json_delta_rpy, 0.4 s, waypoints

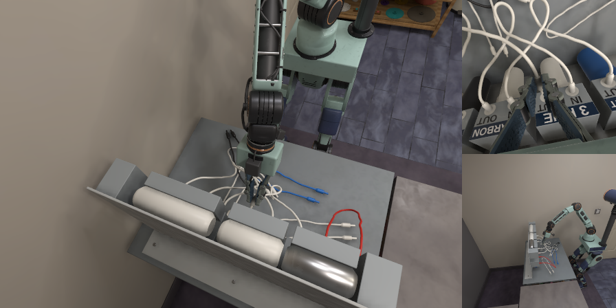R 642 15 234, 37 1 -93, -2 100 0, 12. Base. Camera 858 149 948, -38 -30 -87, -40 90 -14

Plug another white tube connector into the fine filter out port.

{"arm": {"position": {"x": 23.6, "y": 3.3, "z": -16.1}, "rotation": {"roll": 0.1, "pitch": -0.4, "yaw": -0.3}, "grip": 0.04}}
